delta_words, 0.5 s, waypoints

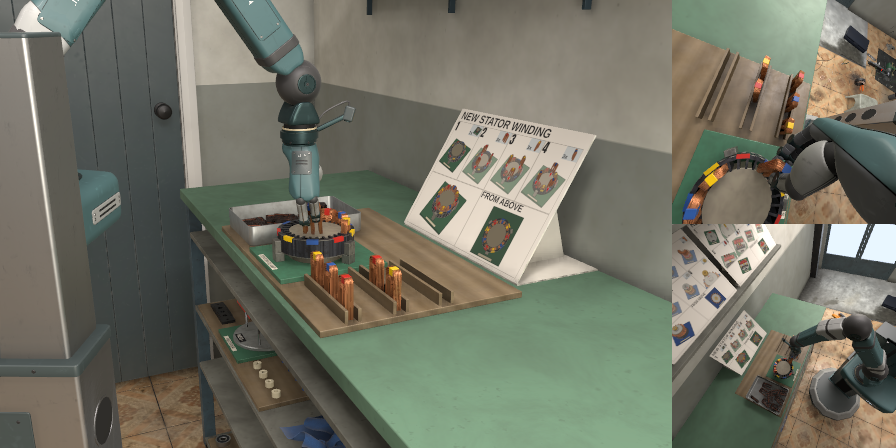R -46 330 1157, 4 80 60, -6 60 -80, 7, tips 15 35 124, 23 57 125, 6 57 125. Base. Camera 462, 0 29 96, 100 1 0

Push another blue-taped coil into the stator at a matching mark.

R down 21 away 1 cw 1 close 7t500507498i499496499m499496499 B500500500
